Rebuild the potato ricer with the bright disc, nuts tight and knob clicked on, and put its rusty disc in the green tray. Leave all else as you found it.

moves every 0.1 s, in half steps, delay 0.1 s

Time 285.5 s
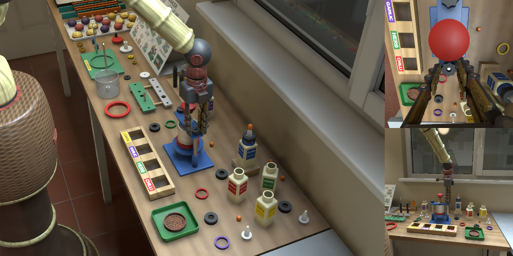C540 R506741540501600500578500562033e422607545

R497496500500436500500
R497496500500474500500
hold
R499496501501504499500
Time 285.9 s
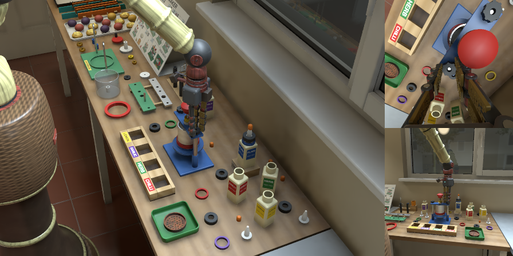C540 R505741539501600500548500587026e422607545

R499496501501544499492
R499496501500588500500
R499496501500608500500
R500496500500610500500
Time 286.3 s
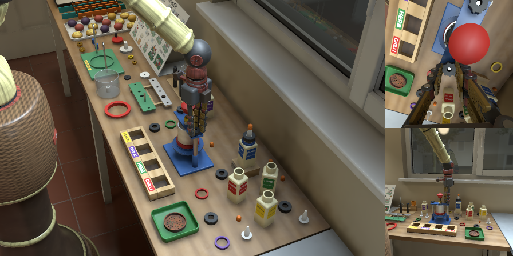C540 R505741540501600500580500560025e422607545

R500496500500610500500
R500496500500612500500
R499496499500612500500
R499496499500602500500
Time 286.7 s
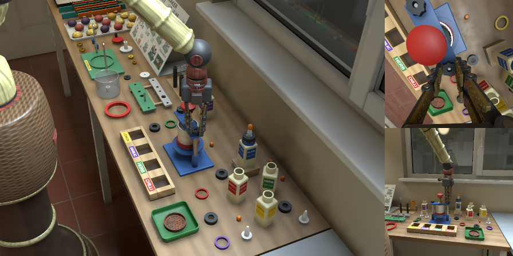C540 R505741540501600500598499480025e422607545

R499496499500564500500
hold
R499496499500504500500
hold
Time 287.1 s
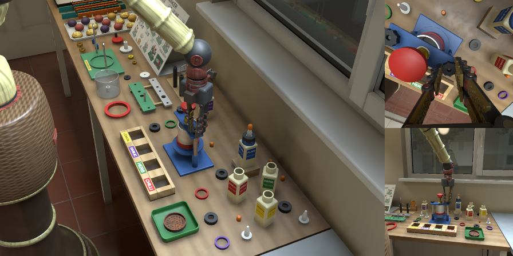C540 R506741540501600500583499444025e422607545

hold
R499496499500498500510
R499496499500488500508
R499496499500452500500
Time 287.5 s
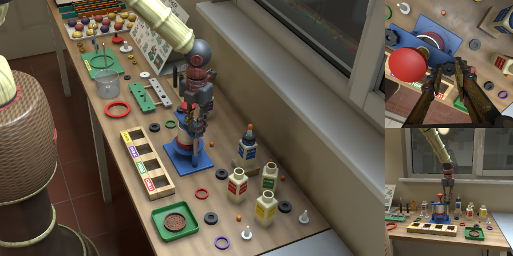C540 R506741540501600500585499447025e422607545

R499496499500412500500
R497496500500394500500
R496498499500392500500
R496498499500394500500
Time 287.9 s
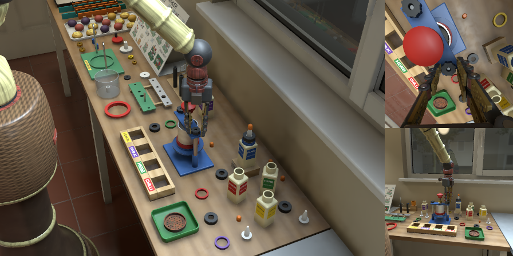C540 R506741540501600500600499506033e422607545

R497496500500394500500
R497496500500394500500
R497496500500400500485
R497498500500436500500
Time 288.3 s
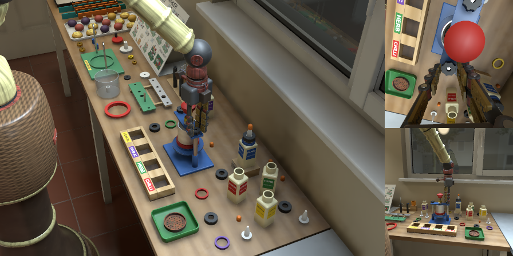C540 R506741539501600500558500581033e422607545

R497498500500474500500
R497496500500492500500
R499496501500504500500
R499496501500544500500
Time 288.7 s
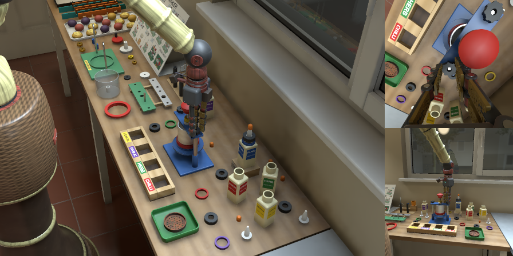C540 R505741539500600500549500587026e422607545

R499496501500588497500
R499496501499608499492
R499496501500610500500
R499496501500610500500
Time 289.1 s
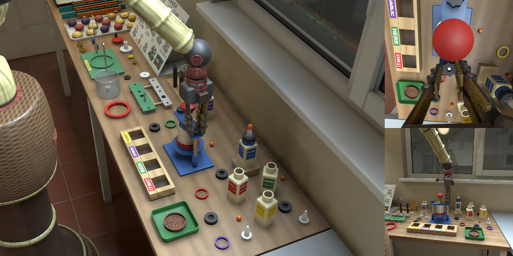C540 R505741540501600499595500532025e422607545

R500496500500612500500
R499496499500612497500
R497496497500606497500
R497496497500568500500
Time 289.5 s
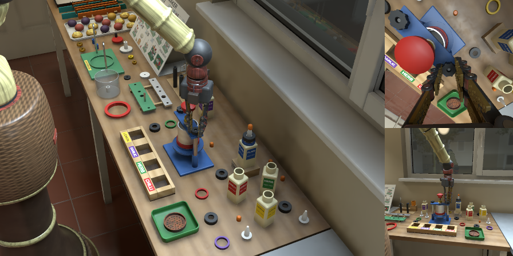C540 R506741540501600500589499455026e422607545

R496496496500528500500
hold
R496496499
R496496499499502501510
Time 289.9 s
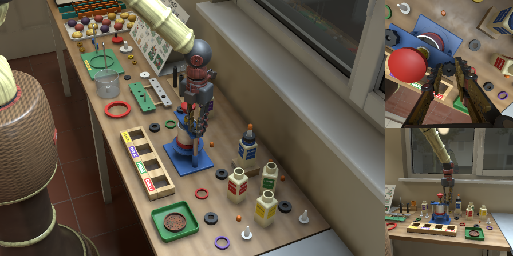C540 R506741540501600500583499445026e422607545

hold
hold
hold
hold
